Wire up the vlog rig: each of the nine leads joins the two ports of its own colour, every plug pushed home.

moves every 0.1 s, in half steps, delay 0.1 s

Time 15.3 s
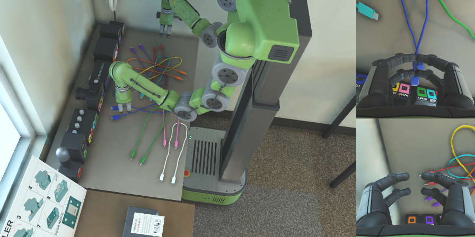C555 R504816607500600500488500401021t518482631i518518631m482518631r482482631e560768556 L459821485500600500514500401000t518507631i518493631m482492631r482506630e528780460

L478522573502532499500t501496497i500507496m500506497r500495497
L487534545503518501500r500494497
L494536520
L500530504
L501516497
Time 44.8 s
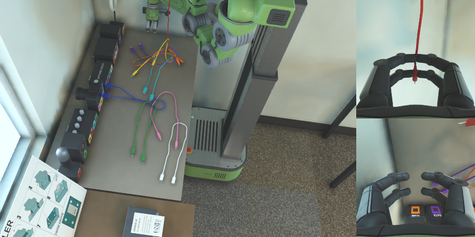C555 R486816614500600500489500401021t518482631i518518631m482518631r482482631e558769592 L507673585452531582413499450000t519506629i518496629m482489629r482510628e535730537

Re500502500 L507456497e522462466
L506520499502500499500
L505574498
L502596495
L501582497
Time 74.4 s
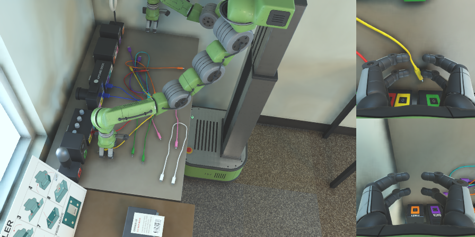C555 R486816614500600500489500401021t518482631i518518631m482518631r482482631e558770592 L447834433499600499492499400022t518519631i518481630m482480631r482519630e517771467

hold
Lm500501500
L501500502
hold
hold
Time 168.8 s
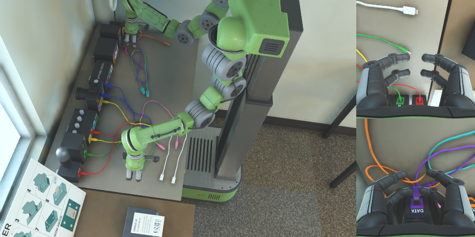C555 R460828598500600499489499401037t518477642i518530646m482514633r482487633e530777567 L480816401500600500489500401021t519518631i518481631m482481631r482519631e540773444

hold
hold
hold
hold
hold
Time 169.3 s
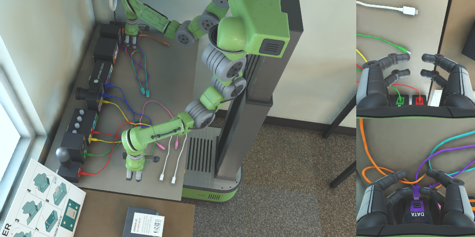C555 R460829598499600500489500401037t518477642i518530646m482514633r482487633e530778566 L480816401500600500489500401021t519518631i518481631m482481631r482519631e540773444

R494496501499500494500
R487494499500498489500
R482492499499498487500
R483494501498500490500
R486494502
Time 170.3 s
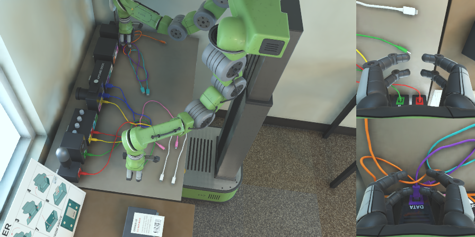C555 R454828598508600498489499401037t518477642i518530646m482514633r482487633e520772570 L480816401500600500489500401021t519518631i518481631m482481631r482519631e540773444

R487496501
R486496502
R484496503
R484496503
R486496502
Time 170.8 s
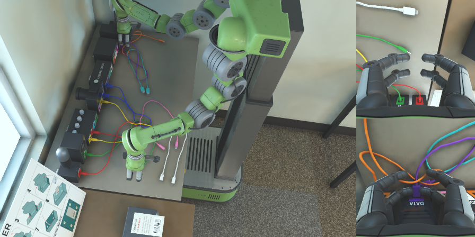C555 R452828598508600498489499401037t518477642i518530646m482514633r482487633e518770570 L480816401500600500489500401021t519518631i518481631m482481631r482519631e540773444

hold
hold
hold
R496496502t500493496i500504487m500501495r500499494
R504498500t500489492m500527499r500470498
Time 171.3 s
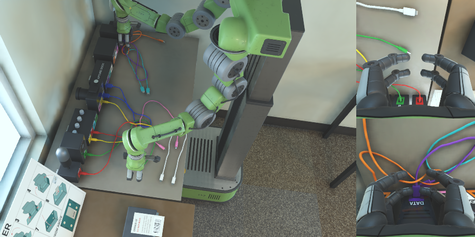C555 R452828598508600498489499401039t518475641i518530643m482514632r482487633e518771570 L480816401500600500489500401021t519518631i518481631m482481631r482519631e540773444

R506498499i500504490m500531499r500466498
R506496499m500525501r500473501
Rm500504501r500496501
Rm500495502r500506502
Rm500493502r500508502
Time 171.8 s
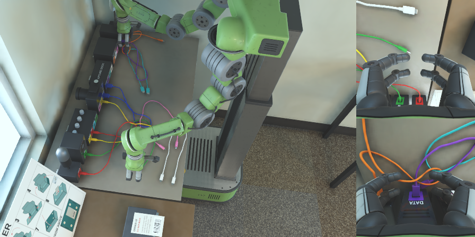C555 R452827598507600499489499401052t518466634i518533633m482540632r482459632e519771570 L479816401500600500489500401021t519518631i518481631m482481631r482519631e540773444

Rm500496501r500505501
R500496500
R502492499
R502484499
R502480499
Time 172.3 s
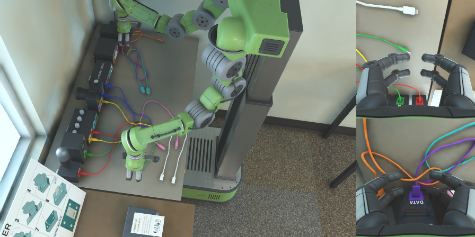C555 R452826598508600498489499401052t518466634i518534633m482535634r482466633e519771570 L479816401500600500489500401021t519518631i518481631m482481631r482519631e540773444

R502478499
R504478500
R506470499501500502500
R511460500500500504500
R514444498501500508500
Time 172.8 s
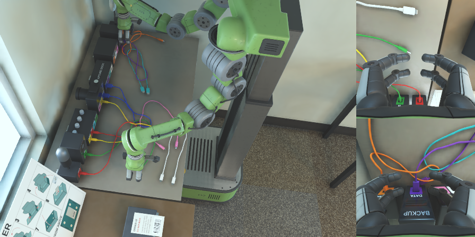C555 R453819598506600499489500401052t518466634i518534633m482535634r482466633e520771570 L479816401500600500489500401021t519518631i518481631m482481631r482519631e540773444

R519436498502500510500
R516444497501500508500
R513464499500500504500
R504482500501500502500
hold
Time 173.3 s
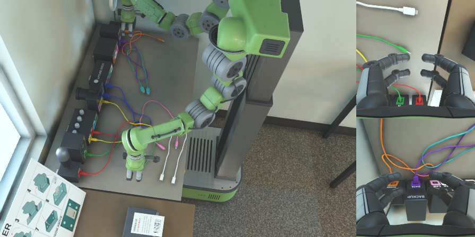C555 R456807598499600500489500401052t518466634i518534633m482535634r482466633e523770569 L480816401500600500489500401021t519518631i518481631m482481631r482519631e540773444

hold
hold
R520500504t500502498i500498497m500497497r500503497 L494498507500510500500t500498500i500502500m500502500r500498500
R539498509t500508497i500492497m500491497r500508497 L485498515500526500500t500496499i500504499m500503499r500497499
R569500517t500511498i500489498m500488498r500512498 L471498533500548500500t500498500i500502500m500502500r500498500
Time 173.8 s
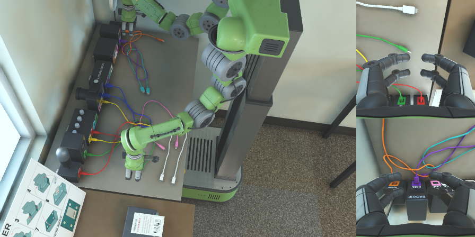C555 R459808599500600501489500401047t518468632i518531631m482531632r482469631e526771568 L478816402501600500481500402018t519517631i518483631m482483630r482517631e539772444

R593498526t500510499i500490499m500489499r500511499 L460498548501568502500
R611500533i500495500m500494500r500505500 L455498562501580502500
R616500534t500505500i500495500m500495500r500505500 L454498569501586502500
R610508530t500502500i500496500 L454498573500588500500
R594518524 L455500577501588502500
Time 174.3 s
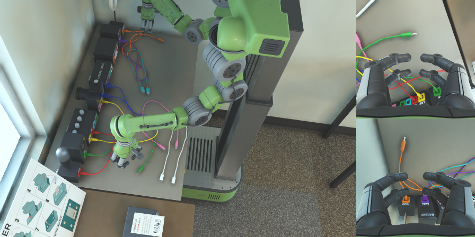C555 R485808606499600500489500401024t518480631i518520631m482520631r482480631e545774564 L467816418501600500423500437016t519516631i518484631m482483631r482516631e536770446

R564530515t500498499m500498499 L456500579501588502500
R534538507t500502498i500494497m500493497r500507497 L459500580501586502500
R512532503t500501500i500499500m500499500r500501500 L463498584501586502500
R504522500t500503500i500497499m500497499r500503499 L467498589501588502500
R502510499t500501501i500503501m500503501r500497501 L477498591501588502500
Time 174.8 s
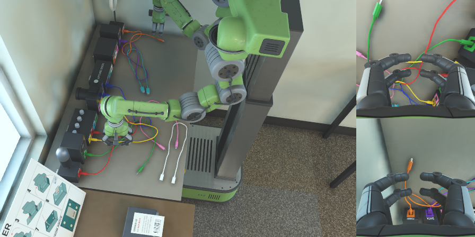C555 R494815608500600500489500401019t518481630i518516630m482516630r482484630e551778562 L456816439500600500400500510016t519516631i518484631m482483631r482516631e531768450

Ri500502501 L486498592501586502500
L499498595502586499500
L508498597502588499500
L514498599503588501500
L516500600503586501500
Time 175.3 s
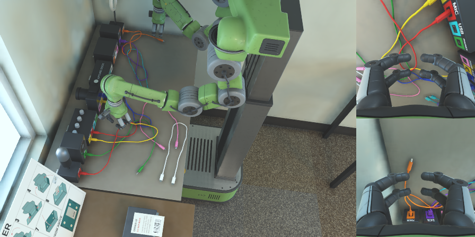C555 R494816608500600500489500401021t518482631i518518630m482518630r482482630e551779561 L455816462500600499431501572016t519516631i518484631m482483631r482516631e531766455

L519500601500586500500
L521500600500588500500
L523498601503588501500
L526498602502586499500
L528498601502586499500
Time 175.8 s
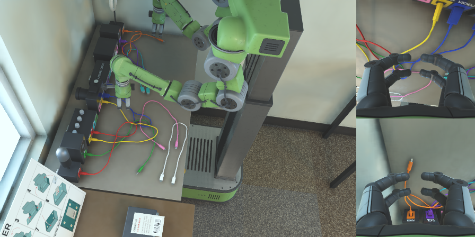C555 R494816608500600500489500401021t518482631i518518631m482518630r482482630e551779561 L461816491500600499509501600016t519516631i518484631m482483631r482516631e532763462

L530498601502588499500
L532500602502588499500
L534502601503586501500
L535512598503586501500
L535522594502582499500
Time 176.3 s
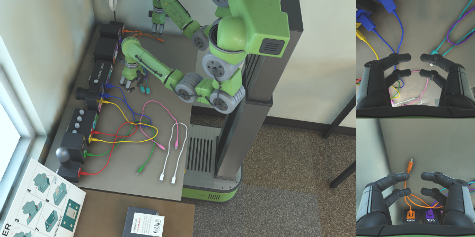C555 R494816608500600500489500401021t518482631i518518631m482518630r482482630e551779561 L468816514500600499571501570016t519516631i518484631m482483631r482516631e530761468

L531536580502568499500
L524544564502550499500
L514540537502526499500
L507526516
L503512501503500501500
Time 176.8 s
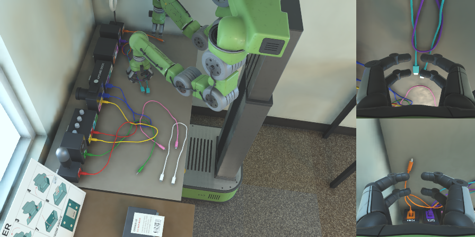C555 R494816608500600500489500401021t518482631i518518630m482518630r482482630e551779561 L474826531500600499595500531016t519516631i518484631m482483631r482516631e529762477

hold
L501498497
hold
hold
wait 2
L500500496
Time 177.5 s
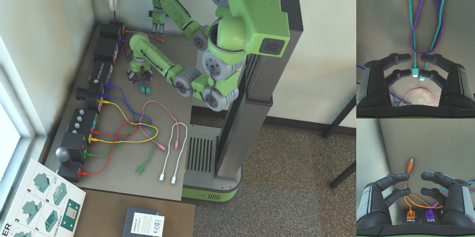C555 R494816608500600500489500401021t518482631i518518631m482518630r482482630e551779562 L474827531500600500595500532016t519516631i518484631m482483631r482516631e529762477

hold
hold
hold
L501504497
L503510497500498500500
L502520495502496499500
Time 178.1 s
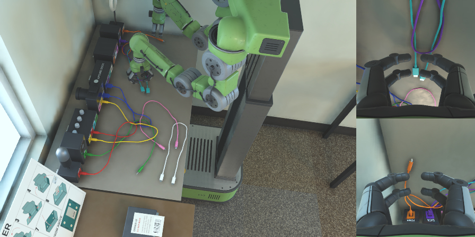C555 R494816608500600500489500401021t518482631i518518631m482518630r482482630e551779561 L474827531500600500595500532016t519516631i518484631m482483631r482516631e529763476

L505528496502496499500
L503530497
L501524497500498500500
L491512495
L483504490
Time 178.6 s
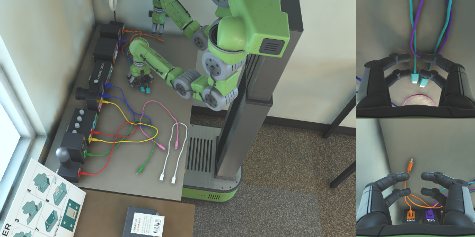C555 R494816608500600500489500401021t518482631i518518630m482518630r482482630e551778561 L474834531501600500594499534016t519516631i518484631m482483631r482516631e529765476

L470500487
L462500484
L462502484
L469504485t499500500
L482506488
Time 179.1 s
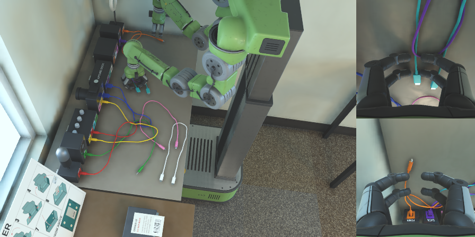C555 R494816608500600500489500401021t518482631i518518630m482518630r482482630e551778561 L466834528501600500594499534017t519516630i518484631m482483631r482517631e524764477

L492506493
Lt500500501
hold
hold
L501506497t500501501i500505500m500505500r500495500
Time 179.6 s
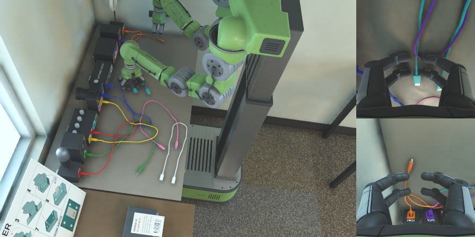C555 R494816608500600500489500401021t518482631i518518630m482518630r482482630e551779562 L464834527500600501594499534017t518517630i518484631m482483631r482516631e523764477

L501508497
Li500505500m500505500r500495500
Li500505500m500505500r500495500
Li500505500m500505500r500495500
Li500505500m500505500r500495500
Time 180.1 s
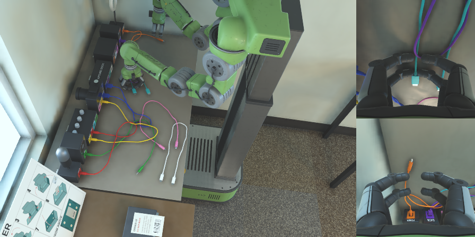C555 R494816608500600500489500401021t518482631i518518630m482518630r482482630e551778562 L464835527500600501594499534011t518517629i518490631m482490631r482510631e523764477

Li500505500m500505500r500497500
Li500505500m500500499r500500499
Li500506499m500500499
Lt500495500i500506496m500507496r500493496
hold
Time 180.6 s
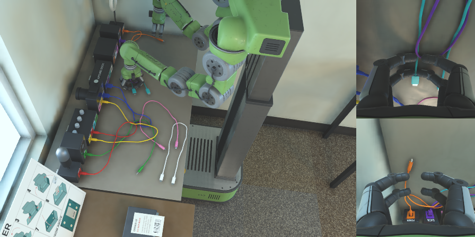C555 R494816608500600500489500401021t518482631i518518631m482518630r482482630e551779562 L464835527500600501594499534005t518517629i518496631m482492631r482509631e523764477

hold
hold
Lr500493497
L500500496
L500494496
L501482497t500496499i500505497
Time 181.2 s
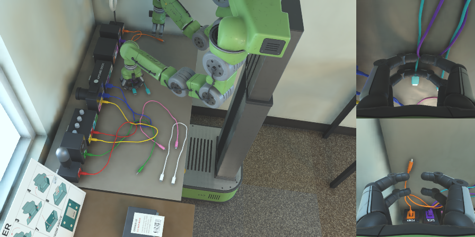C555 R494816608500600500489500401021t518482631i518518630m482518630r482482630e551779562 L464834527500600501594499534003t518515630i518496630m482492631r482509631e523764477

L502472499m500507497r500492497
L504472498i500506497m500508497
L504480498t500496499r500492496
hold
Lm500508496
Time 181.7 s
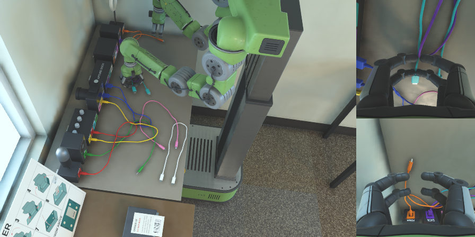C555 R494816608500600500489500401021t518482631i518518631m482518630r482482630e551778561 L464829527500600500594500534001t518514630i518497630m482493632r482508632e523762477

L501498497i500506497m500509496r500491496
hold
L501498497
Lt500499502i500509500m500509495r500491495
Lt500508510i500492507
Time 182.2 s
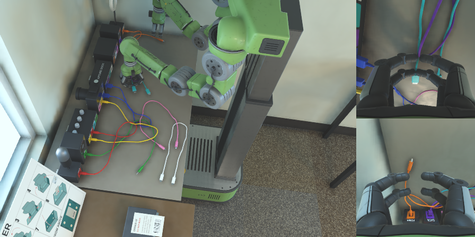C555 R494816608500600500489500401021t518482631i518518631m482518630r482482630e551778561 L464829527500600500594500534001t518514631i518497631m482493632r482509632e523762477

Li500482509
Li500481508
Lt501503503i500482507
Li500488505
Li500490504
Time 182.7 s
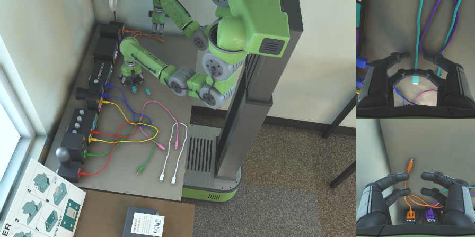C555 R494816608500600500489500401021t518482631i518518630m482518630r482482630e551778561 L464829527500600500594500534029t518523641i518478643m482493632r482508632e523762477

Li500493503
hold
hold
L502478499500498500500
L502452499500494500500
